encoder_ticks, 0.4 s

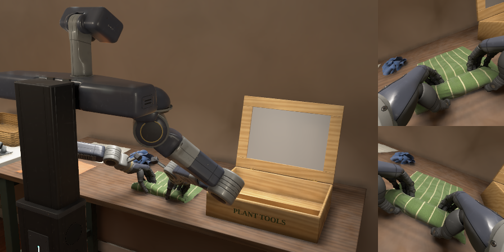R joints 55 49 -113 100 5 -44 85, 485 -59 843, 13 37 -92, 99 0 14, 51, tips 15 8 125, 21 76 126, 4 73 125, -12 75 122, -28 67 109. L joints 54 49 -112 100 5 -43 85, 487 54 843, 13 -38 -92, -99 0 -14, 43, tips 15 -14 125, 21 -72 126, 4 -73 125, -13 -76 122, -28 -70 109. Torso joints 622. Base. Camera -863 -817 1538, 86 44 -25, 46 -89 2
2669,2607,763,3187,2107,1551,3012,51,15,8,125,21,76,126,4,73,125,-12,75,122,-28,67,109,2659,2605,769,3180,2107,1555,3014,43,15,-14,125,21,-72,126,4,-73,125,-13,-76,122,-28,-70,109,622,0,0,2048

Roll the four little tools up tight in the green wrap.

2669,2607,764,3186,2107,1551,3012,36,15,16,125,21,66,126,4,65,125,-12,68,122,-27,59,109,2660,2603,767,3181,2104,1554,3014,21,15,-21,125,21,-62,126,4,-65,125,-13,-66,122,-27,-63,109,621,0,0,2048
